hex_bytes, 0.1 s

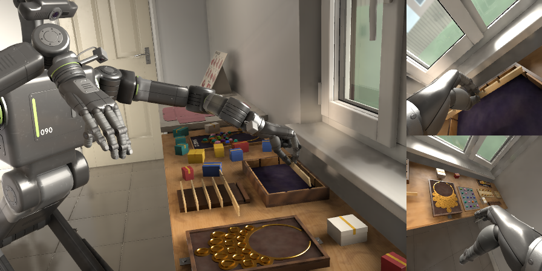R -211 209 712, 0 100 0, 79 0 -61, 96, tips 15 -12 123, 21 106 124, 4 106 125, -13 107 122, -28 104 102. L 223 399 1053, 28 96 4, -95 28 -12, 0, tips 16 -41 124, 23 -55 126, 7 -55 125, -10 -43 56, -22 -42 51. Base. Camera 466, -2 28 96, 100 8 0

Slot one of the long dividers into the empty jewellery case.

80080080080080080000080080080080080080080080080080080080080080080080A801802814816807FFF800800800800800800800800800800800800800800800800800800
